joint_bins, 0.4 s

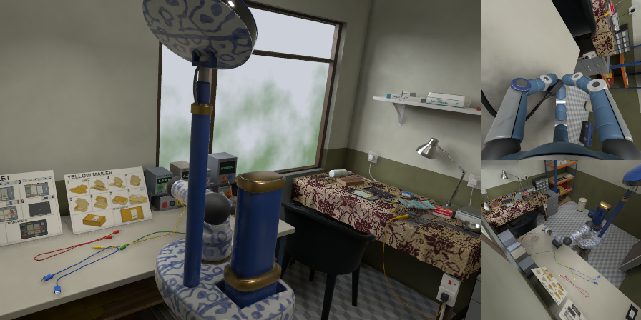R joints 1 94 -64 95 61 6 98, 332 -544 21, -20 -84 -50, -90 -4 43, 10, tips 0 -15 146, 10 5 145, -11 6 146. Torso joints 528. Base. Camera -876 666 818, 75 -61 -26, -61 -79 9

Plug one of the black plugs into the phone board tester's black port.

128 130 128 127 128 129 129 0 128 130 127 125 126 126 131 127 126 128 128 128 128
